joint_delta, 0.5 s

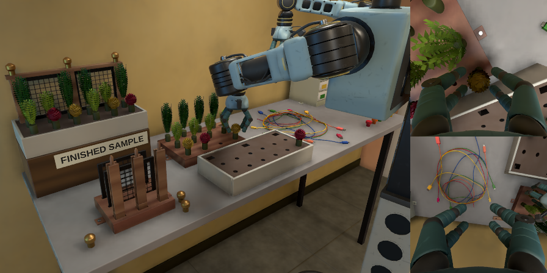R joints 100 60 -89 99 96 -99 -50, 483 -290 302, 0 0 -100, 0 100 0, 39, tips 19 -28 131, 19 27 131, -19 27 131, -19 -27 131. L joints 69 4 -87 66 -110 83 -68, 496 -24 81, 0 0 -100, -65 -76 0, 41, tips 19 29 131, 19 -29 131, -19 -28 131, -19 29 131. Torso joints 758. Base. Camera -190 871 552, 63 -66 -41, -73 -69 0

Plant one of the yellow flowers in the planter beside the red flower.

R500500500500500500500501t500500500i500500500m500500500r500500500 L500500500500500500500481t500490500i500510500m500508500r500492500 B500500500
